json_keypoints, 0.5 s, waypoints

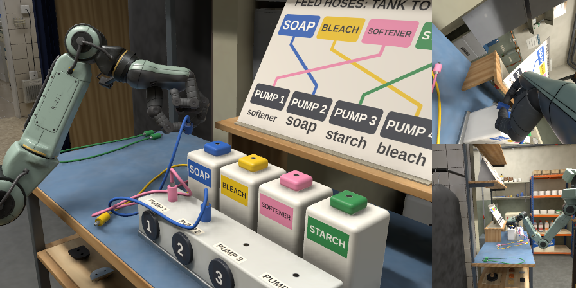R 564 359 173, 50 -20 -84, 73 62 29, 2, tips 24 40 129, 24 70 131, 8 54 76, -14 51 67. Base. Camera 904 -453 443, -31 89 -32, 94 33 0
{"arm": {"points": [503.6, 383.6, 273.9, 556.0, 352.5, 170.0, 572.3, 366.4, 176.4], "thumb": [23.7, 40.4, 128.9], "index": [24.2, 69.7, 131.0], "middle": [8.3, 54.0, 76.2], "ring": [-13.6, 51.2, 67.1]}, "base": [0.0, 0.0, 0.000]}

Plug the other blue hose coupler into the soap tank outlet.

{"arm": {"points": [533.5, 377.6, 278.1, 616.0, 318.1, 213.5, 627.7, 334.0, 217.0], "thumb": [24.9, 63.2, 116.0], "index": [29.1, 47.8, 116.8], "middle": [8.3, 53.3, 76.7], "ring": [-13.6, 51.2, 67.0]}, "base": [0.2, 0.0, -0.001]}
